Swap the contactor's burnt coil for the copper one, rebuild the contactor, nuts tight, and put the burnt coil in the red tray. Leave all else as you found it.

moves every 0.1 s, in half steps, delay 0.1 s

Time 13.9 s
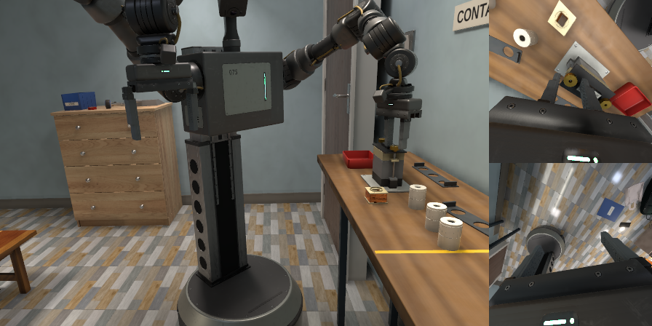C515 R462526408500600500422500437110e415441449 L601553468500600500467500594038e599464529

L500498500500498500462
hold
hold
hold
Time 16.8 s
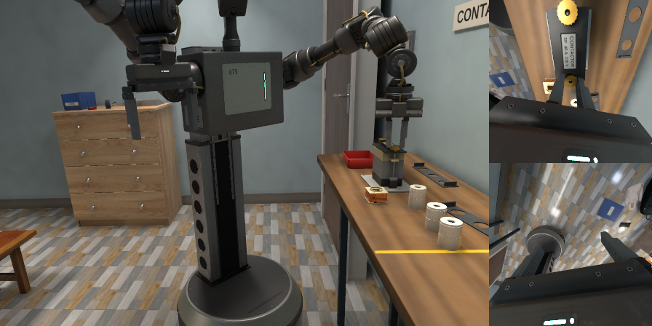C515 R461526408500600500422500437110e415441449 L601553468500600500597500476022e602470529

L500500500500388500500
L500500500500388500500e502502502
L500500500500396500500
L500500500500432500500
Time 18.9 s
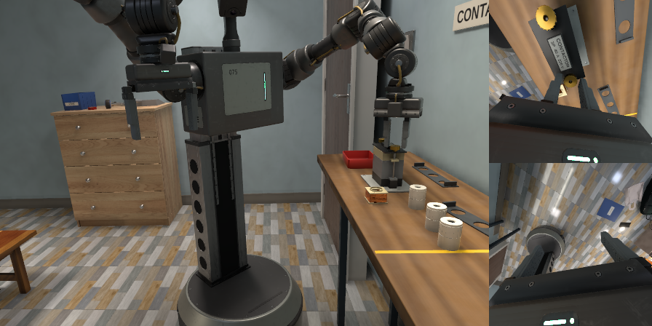C515 R461526408500600500422500437110e415441449 L601553468500600500575500434032e599464529

L502500500500614500500e502502500
L500500502500612500500e504504501
L500500500500610500500
L500498500500612500500e500498502
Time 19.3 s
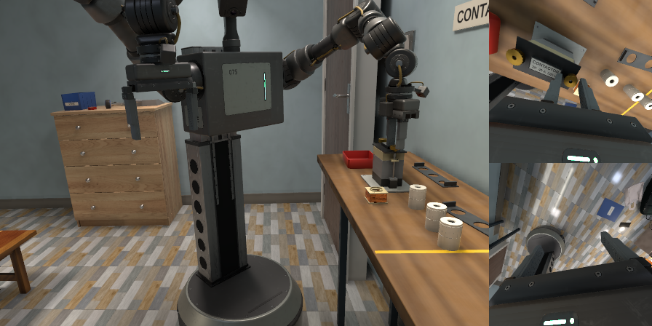C515 R462526408500600500422500437110e415441449 L601553468500600500495500400032e599464529

L500498500500614500500e504504501
L500500500500614500500e504506501
L500500500500612500500
L500500500500612500500e500498502
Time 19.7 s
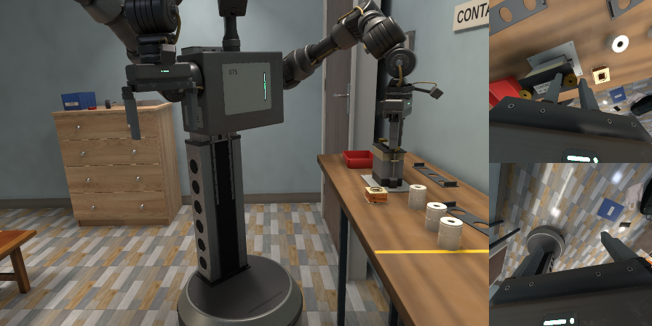C515 R462526408500600500422500437110e415441449 L601553468500600500425500433032e599464529

L500498500498612500500e503500503
L500502502500612500500e504504501
L502500500500614500500e502502500
L500500500500614500500
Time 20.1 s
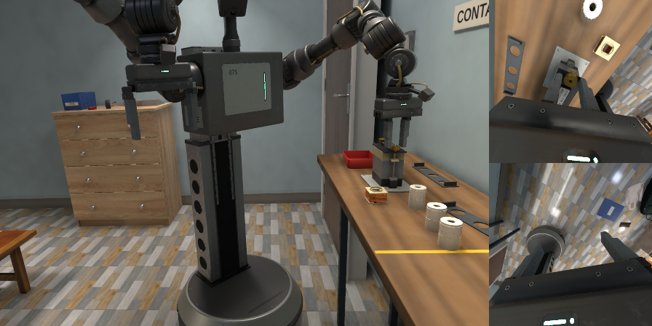C515 R461526408500600500422500437110e415441449 L601553468500600500400500506032e599464529

L500500500500612500500e500498502
L498498500500612500500e502504500
L500500502500612500500
L502500500500612500500e498496502
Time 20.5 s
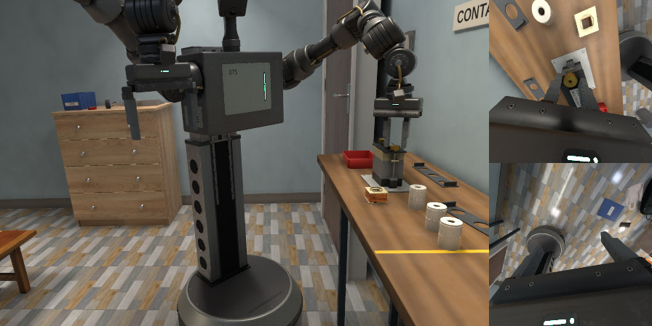C515 R461526408500600500422500437110e415441449 L601553468500600500434500575032e599464529

L500500500500588500500
L500500500500546500500e504504501
hold
L502500500500502500500
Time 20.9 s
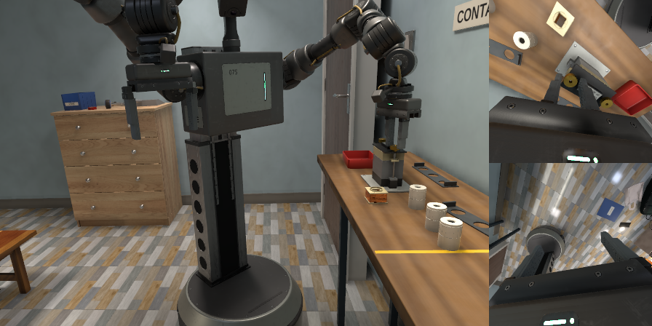C515 R461526408500600500422500437110e415441449 L601553468500600500469500595032e599463529

L500500500500500500468
hold
hold
hold
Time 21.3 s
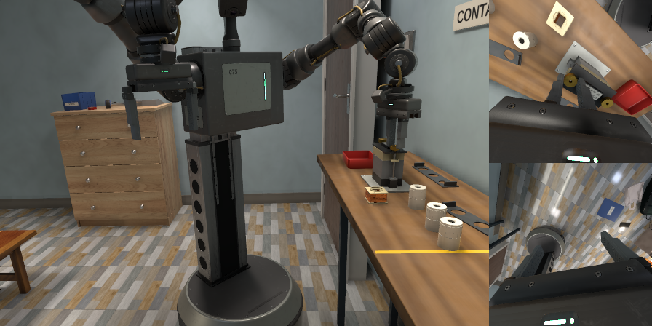C515 R461526408500600500422500437110e415441449 L601553468500600500469500595024e599464529

hold
hold
L500500500500476500500
L500500500500432500500
L500500500500400500500
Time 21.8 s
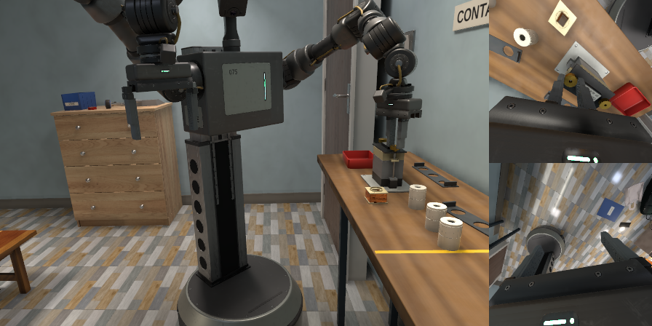C515 R461526408500600500422500437110e415441449 L601553468500600500458500591024e599464529

L500500500500386500500
L500500500500384500500
L500500500498384500500e508510502
L500500500498384500500
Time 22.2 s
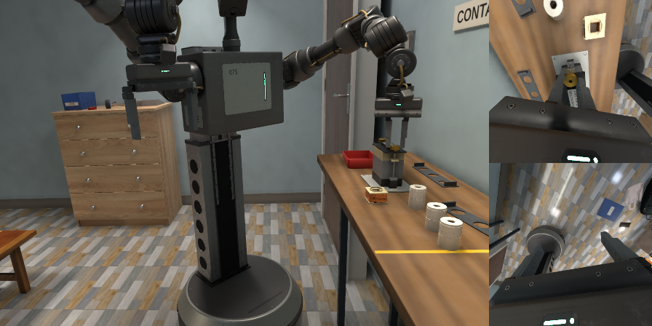C515 R461526408500600500422500437110e415441449 L601553468500600500406500535024e602469529

L500500500500384500500e502500502
L500500500500384500500e498498500
L500500500500386500500e500498502
L500500500500384500500e502502502
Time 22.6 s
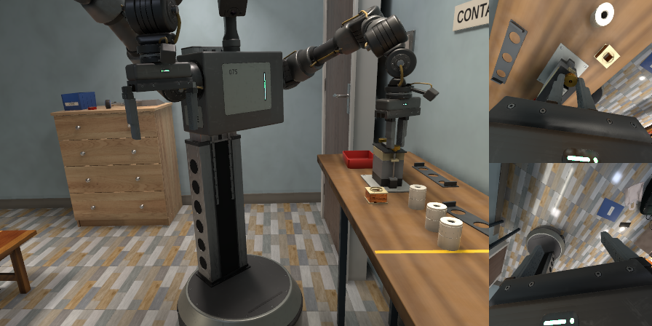C515 R461526408500600500422500437110e415441449 L601553468500600500415500447024e602469529

L502500500500384500500e500498502
L502500500500384500500e500498502
L502500500500384500500e500500500
L502500500500384500500e502498502
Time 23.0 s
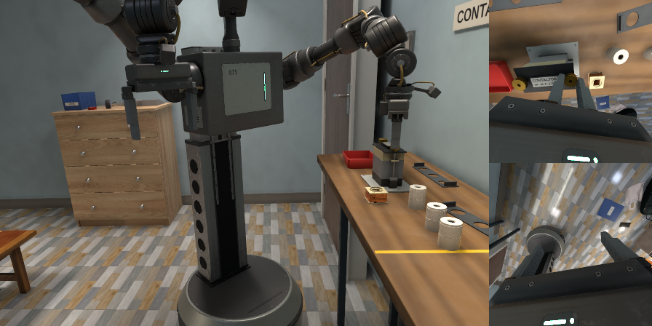C515 R461526408500600500422500437110e415441449 L601553468500600500470500404024e602469529

L502500500498384500500e502496502
L502500500500384500500e502500502
L502500500500384500500e502500502
L502500500500384500500
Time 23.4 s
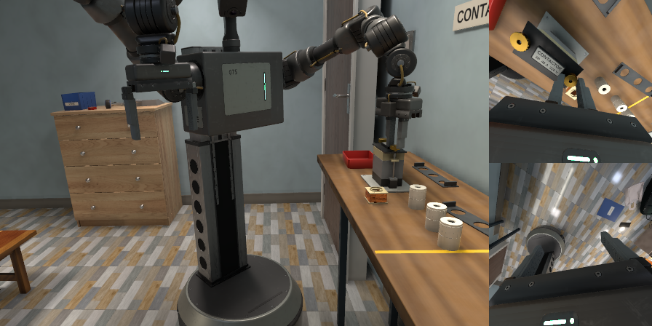C515 R461526408500600500422500437110e415441449 L601553468500600500549500413024e602469529

L502500500500384500500e502502500
L502500500500384500500e498494502
L502500502500384500500e500496502
L502500502500384500500e500500500
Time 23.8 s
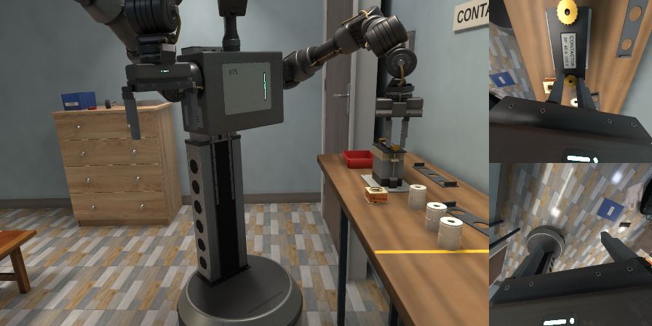C515 R461526408500600500422500437110e415441449 L601553468500600500599500486024e602469529

L502500502500384500500e500500500
L500500502500384500500e500502498
L500500502500384500500
L500500502500408500500
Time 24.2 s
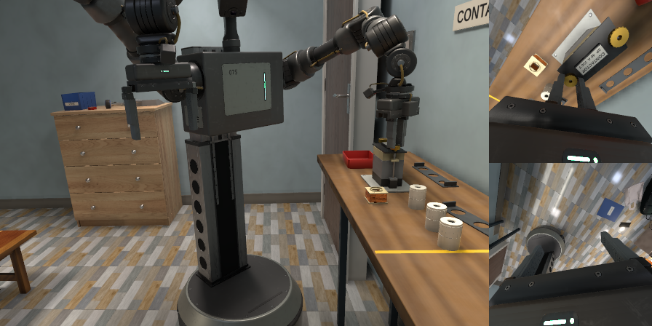C515 R461526408500600500422500437110e415441449 L601553468500600500584500554024e602470529

L500500502500450500500
hold
hold
hold
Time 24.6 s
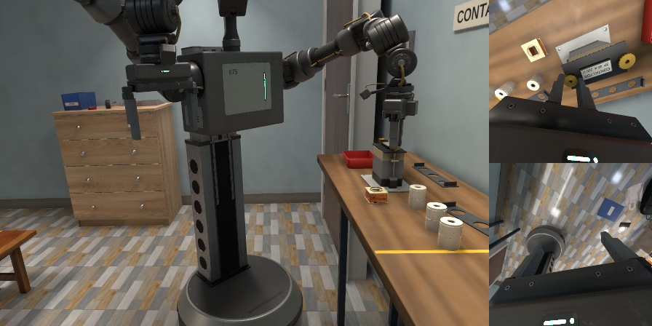C515 R461526408500600500422500437110e415441449 L601553468500600500563500578024e604472529

L500500502500500500510
L500500502500500500509
hold
hold
L500498500500526500500
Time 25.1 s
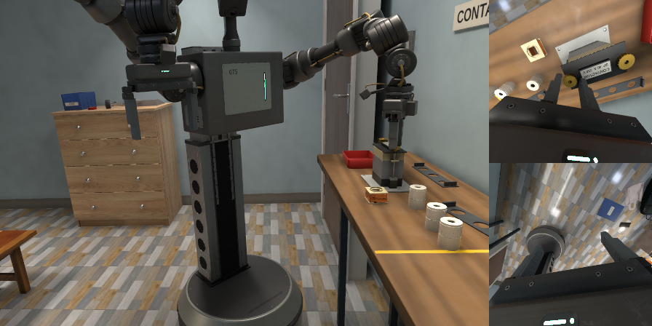C515 R461526408500600500422500437110e415441449 L601553468500600500563500578033e604472529

L500498500500568500500e490480500
L500500500500602500500
L500500500500612500500
L500500500500616500500
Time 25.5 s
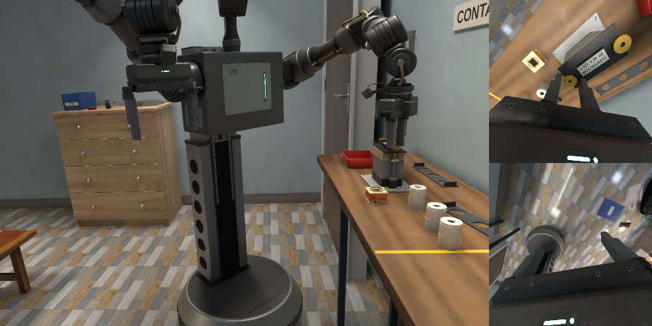C515 R461526408500600500422500437110e415441449 L601553468500600500588500547033e602469529

L500500500500616500500e484472500
L500500500500616500500e487480501
L500498500500614500500
L500500500500616500500e496496499
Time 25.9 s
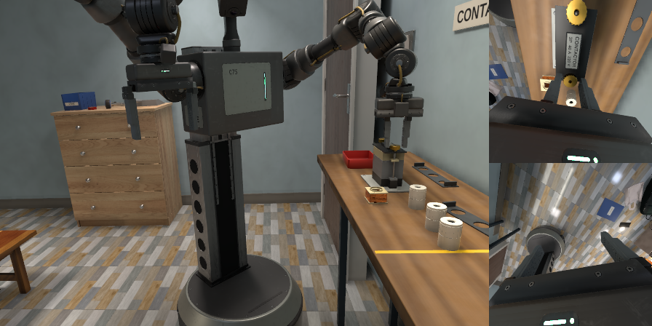C515 R461526408500600500422500437110e415441449 L601553468500600500591500459033e599464529

L502498500500616498500e502502500
L500500500500616500500
L500500500500616500500e500500500
L500500502500616500500e502502500
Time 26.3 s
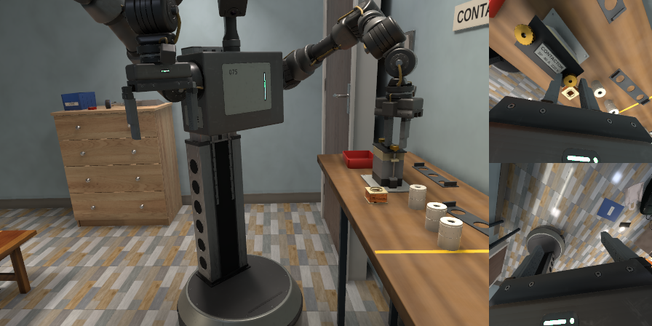C515 R462526408500600500422500437110e415441449 L602553468500600500533500406033e599464529

L500500502500616500500e502502500
L502500500500616500500e498498500
L500500500500616500500e500498502
L500500500500614500500e502502500
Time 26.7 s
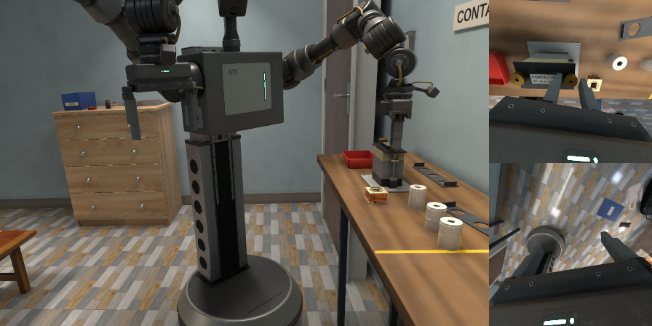C515 R461526408500600500422500437110e415441449 L602553468500600500454500411033e599464529

L500500500500616500500e502502500
L500500500500616500500e500498502
L500500500500616500500e500498502
L500498500500614500500e500498502
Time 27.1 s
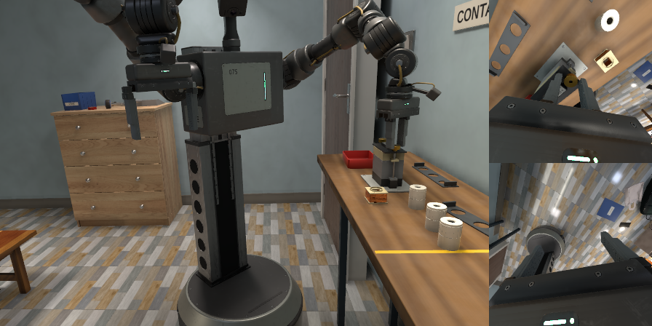C515 R461526408500600500422500437110e415441449 L601553468500600500407500463033e599464529

L500498500500616500500e500498502
L500500500500616500500e502500502
L500500500500614500500e502502500
L500500500500614500500e502502500
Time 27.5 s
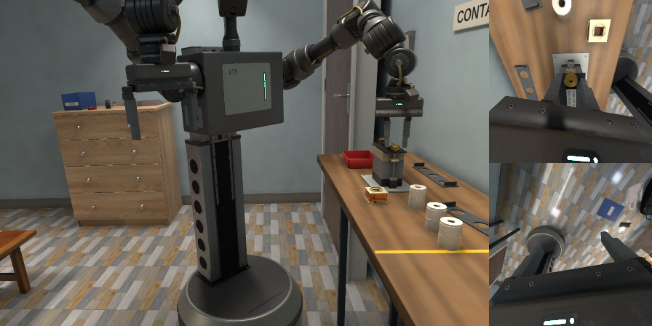C515 R461526408500600500422500437110e415441449 L601553468500600500409500542033e599464529

L500500500500616500500e500498502
L500500502500592500500
L500500502500548500500
hold
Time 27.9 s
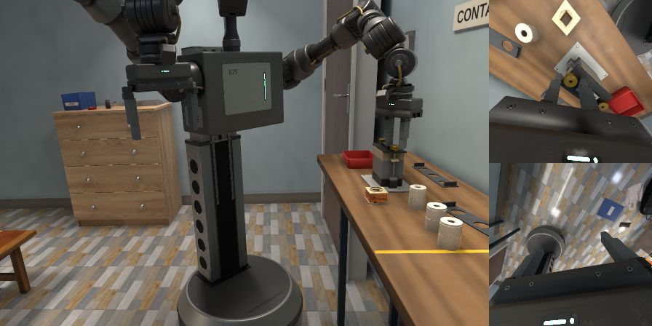C515 R461526408500600500422500437110e415441449 L601553468500600500467500594033e599463529

L500500500
L500500500500500500467
L500500500
hold
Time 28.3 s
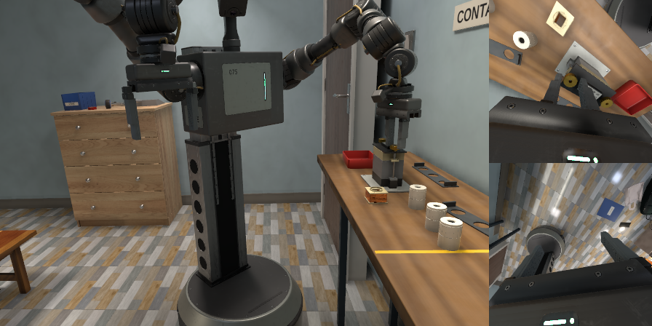C515 R461526408500600500422500437110e415441449 L601553468500600500469500595033e599463529

hold
hold
hold
L500500500500476500500
L500498500500432500500
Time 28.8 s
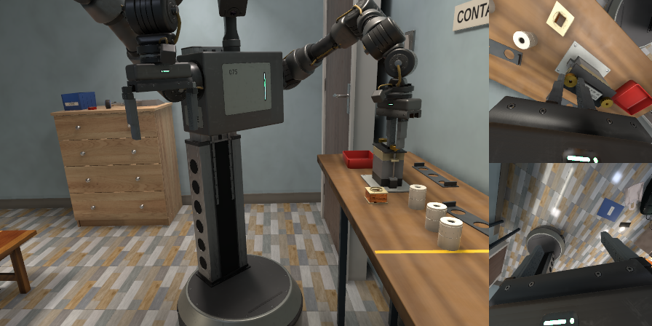C515 R461526408500600500422500437110e415441449 L601553468500600500468500595023e599463529

L500498500500398500500
L500498500500386500500
L500498500500384502500
L500498500500384502500e510516500
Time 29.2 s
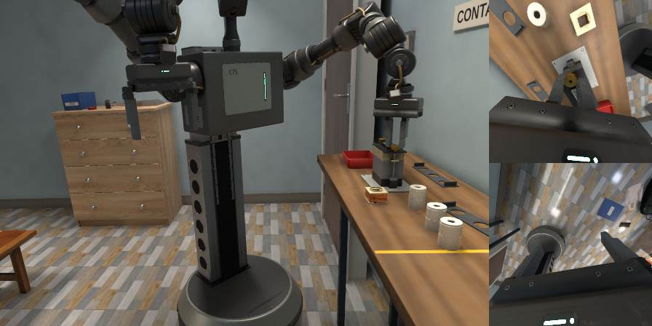C515 R462526408500600500422500437110e415441449 L601553468501600500415500552023e602468529

L500498500500386500500
L500498500500384500500e500502500
L500498500500384500500e500498502
L500498500500384500500e500496502
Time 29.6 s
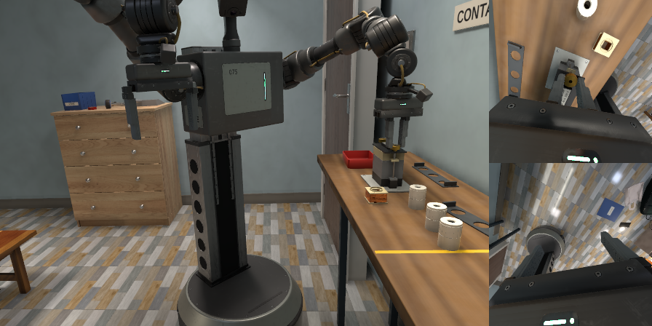C515 R461526408500600500422500437110e415441449 L601553468500600500401500484023e602470529

L500498500500384500500e500496502
L500498500500384500500e500498500
L502498500500384500500e500500500
L502498500500384500500e498498500
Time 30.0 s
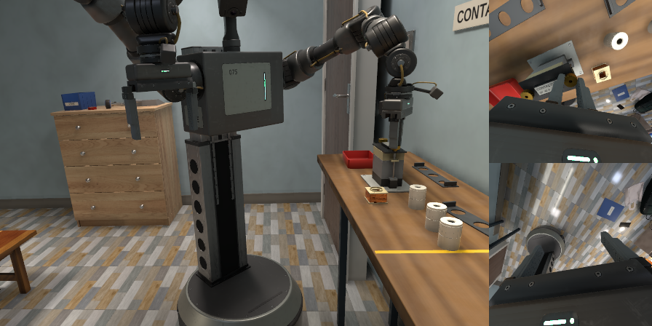C515 R461526408500600500422500437110e415441449 L601553468500600500444500417023e602469529

L502498500500386500500e498498500
L502500500500386500500e500500500
L502500500500384500500e500500500
L502498500500384498500e498498500
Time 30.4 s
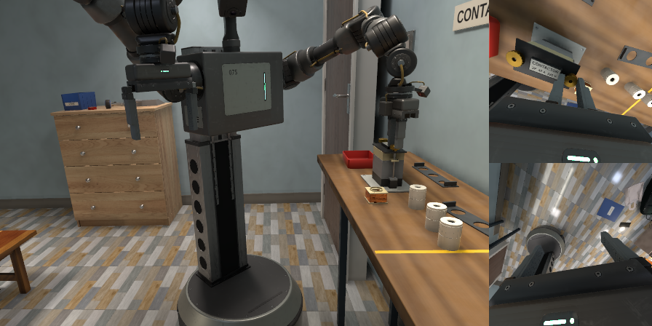C515 R461526408500600500422500437110e415441449 L601553468500600500531500405023e602469529

L502498500500384500500e500498500
L502500500500384500500e500498500
L502500500500384500500e498498500
L502498500500384500500e498500498
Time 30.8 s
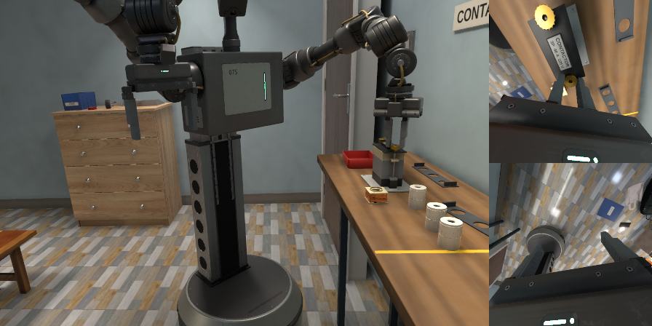C515 R461526408500600500422500437110e415441449 L601553468500600500591500458023e602469529

L502498500500384500500e500500500
L500500500500384500500e502504500
L500500502500386500500e500502500
L500498502500384500500
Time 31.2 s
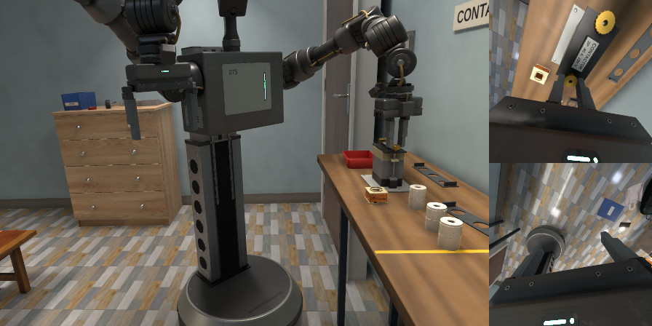C515 R461526408500600500422500437110e415441449 L601553468500600500596500527023e602469529

L500498502500408500500e504508499
L500500500500450500500
hold
hold
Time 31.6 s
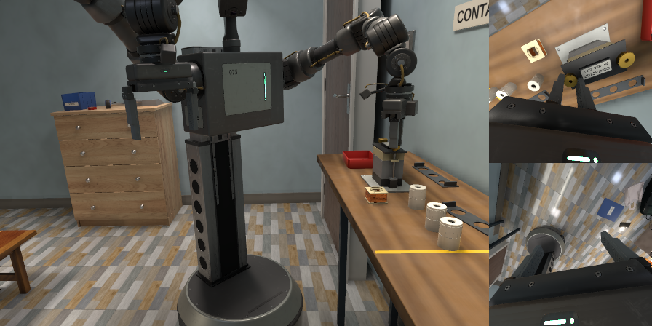C515 R461526408500600500422500437110e415441449 L601553468500600500563500578023e603471528

hold
L500500500500500500510
L500500502500500500509
hold
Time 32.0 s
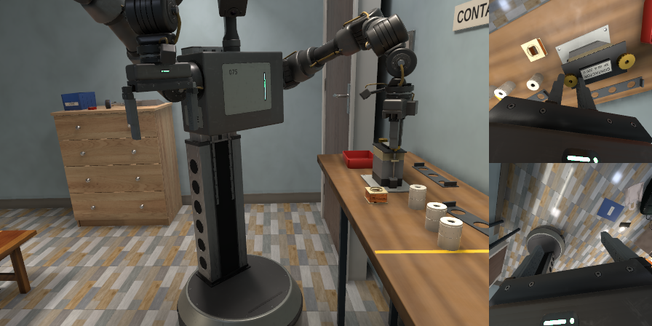C515 R461526408500600500422500437110e415441449 L601553468500600500562500578031e603471529

hold
L500498500500508500500
L500498500500546500500
L500500500500588500500
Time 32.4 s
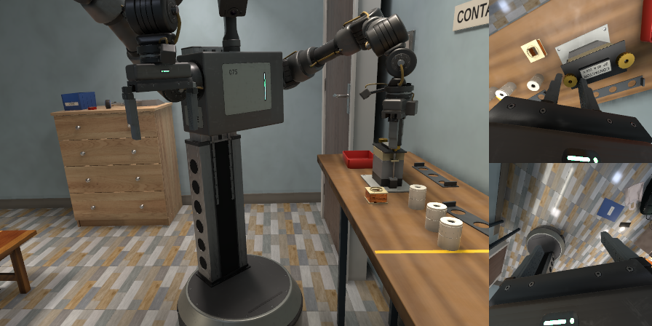C515 R461526408500600500422500437110e415441449 L601553468500600500571500570032e603470529

L500500500500610500500e489478502
L500500500500616500500
L500498500500616500500e485472503
L500500502500616500500
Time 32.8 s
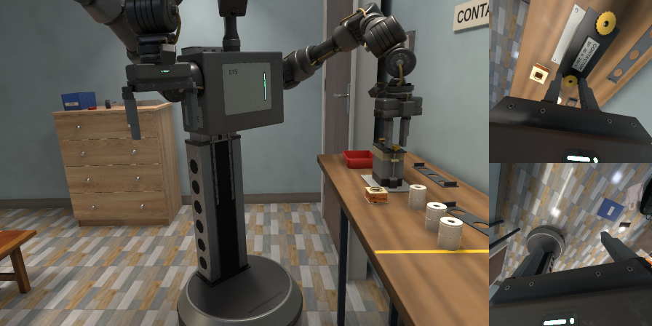C515 R461526408500600500422500437110e415441449 L601553468500600500600500509032e601467529

L502498500500614500500e494488501
L500500500500616500500e498498500
L500500500500616500500e500502500
L500500500500616500500e498500500
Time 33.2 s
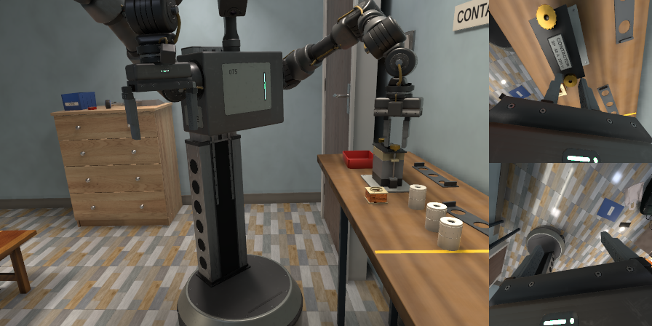C515 R461526408500600500422500437110e415441449 L601553468500600500575500434032e599464529

L500498500500616500500e498498500
L500500500500618500500e500500500
L500500502500618500500e502502500
L500502500500616500500e502502500
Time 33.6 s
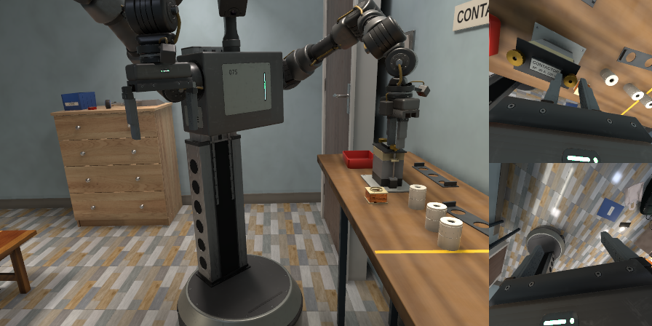C515 R461526408500600500422500437110e415441449 L601553468500600500503500400032e599464529

L500500500500616500500e500500500
L500500500500616500500e500498502
L500500500500616500500e500498502
L500498500498616500500e502498502
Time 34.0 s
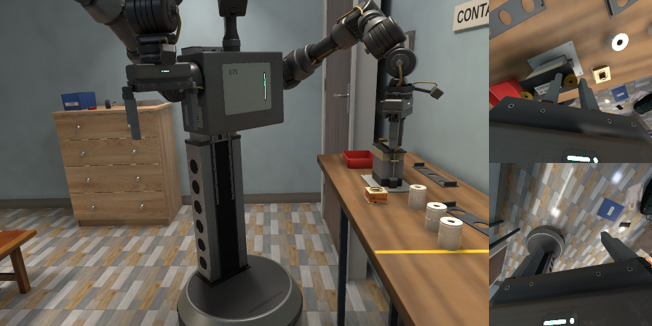C515 R461526408500600500422500437110e415441449 L601553468500600500423500437032e599464529

L500498500498616500500e502500500
L500500500500618500500e500502500
L500500500500616500500e500502498
L500500502500616500500e500500500
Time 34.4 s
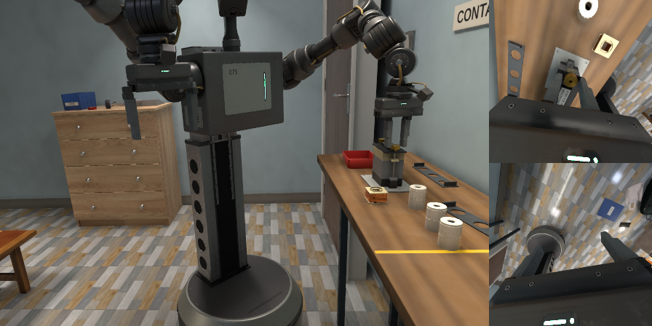C515 R461526408500600500422500437110e415441449 L601553468500600500401500513032e599464529

L500500502500616500500e500498502
L500500500500616500500e498498500
L500500500500616500500e498498500
L500500500500608500500e502502500
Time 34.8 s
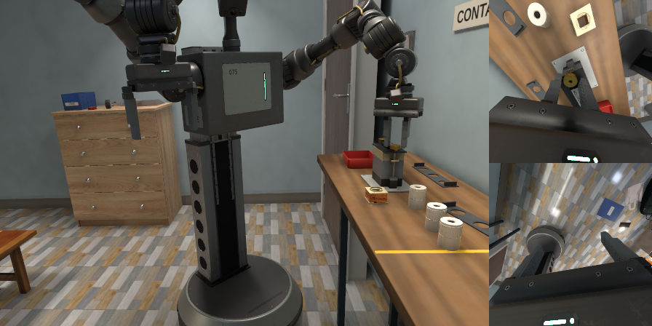C515 R461526408500600500422500437110e415441449 L601553468500600500434500575032e599464529

L500500500500570500500
L500500500500530500500
hold
L500500500500500500468
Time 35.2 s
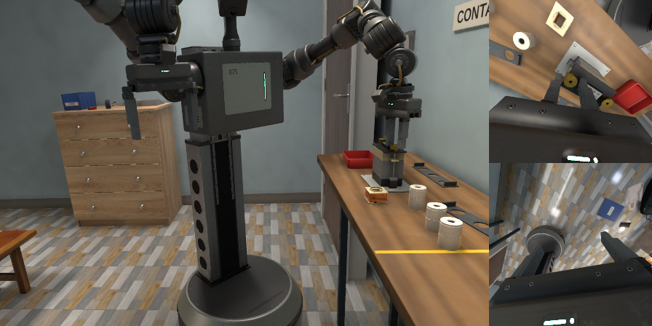C515 R461526408500600500422500437110e415441449 L601553468500600500470500595032e599464529

hold
hold
hold
hold
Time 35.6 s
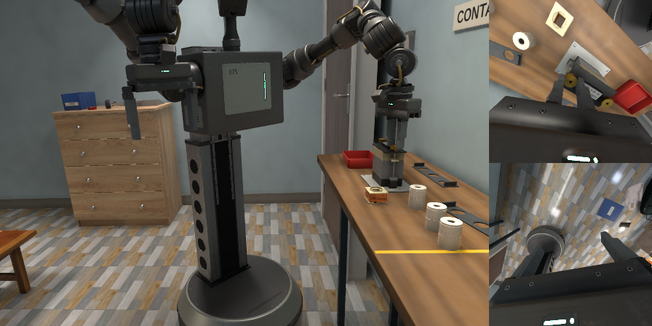C515 R461526408500600500422500437110e415441449 L601553468500600500470500595022e599464529

hold
L500498500500492500500
L500498500500454500500
L500498500500414500500
L500498500500390500500
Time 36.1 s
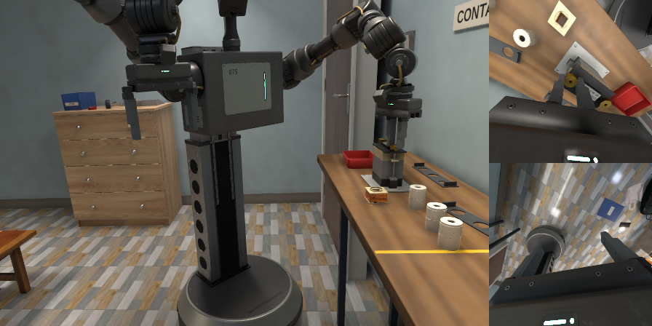C515 R461526408500600500422500437110e415441449 L601553468500600500451500587022e600466529

L500498500500384500500
L500498500500384500500e510516502
L500498500500384500500e503504503
L500498500500386500500
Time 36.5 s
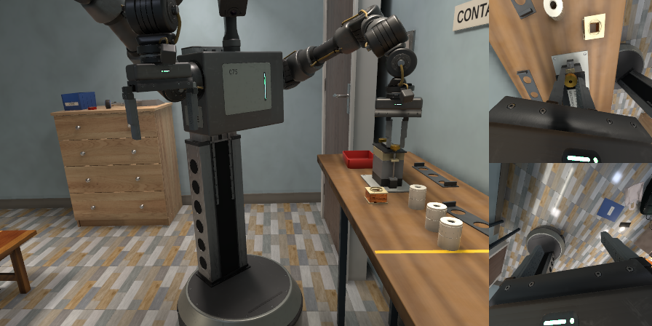C515 R462526408500600500422500437110e415441449 L601553468500600500406500535022e602469529

L500498500500386500500e502500502
L500498500500384500500e500498500
L500498500500384500500e498496500
L500498500500382500500e498494502
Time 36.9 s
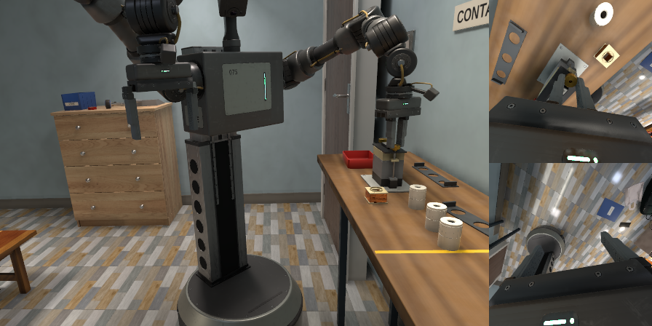C515 R461526408500600500422500437110e415441449 L601553468500600500410500457022e602469529

L500498500500384500500
L502498500500384500500e500502498
L502498500500384500500e498496500
L502498500500384500500e498496500
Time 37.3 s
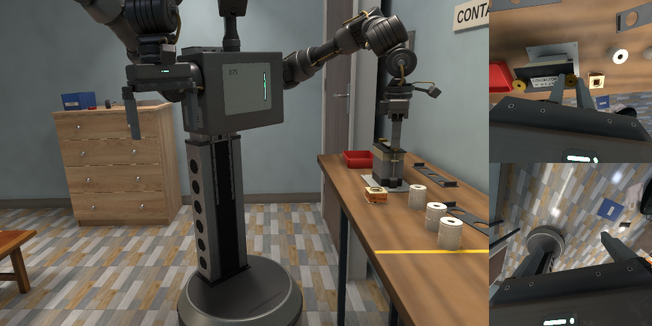C515 R461526408500600500422500437110e415441449 L601553468500600500480500402022e602469529

L502498500500384500500e498498500
L502498500500384500500e498498500
L502498500500384500500e500500500
L502498500500384500500e498498498
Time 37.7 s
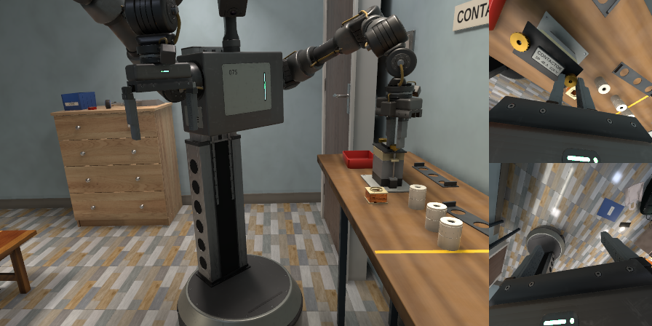C515 R461526408500600500422500437110e415441449 L601553468500600500549500413022e602469529

L500498500500384500500e498498500
L500498500500384500500e498498500
L500498500500384500500e498498500
L500498500500386500500e500500500
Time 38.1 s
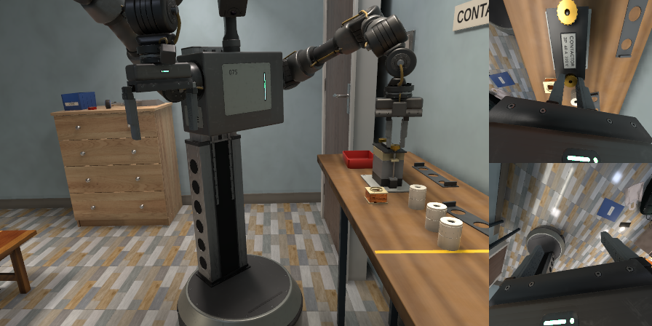C515 R461526408500600500422500437110e415441449 L601553468500600500599500486022e602469529

L500498500500384500500e502504500
L500498500500384500500
L500498500500392500500e506512501
L500498500500430500500
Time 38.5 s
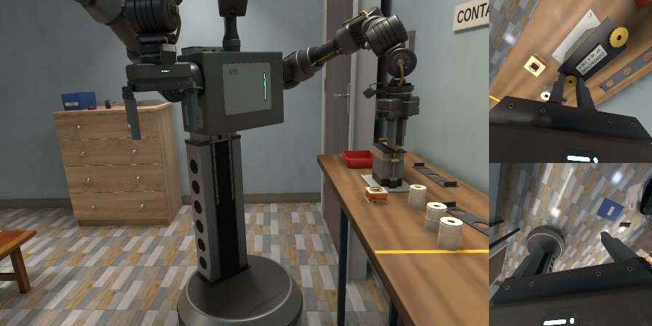C515 R462526408500600500422500437110e415441449 L601553468500600500579500562022e603471529

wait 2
L500498500500500500500
hold
L500498500500500500510
hold
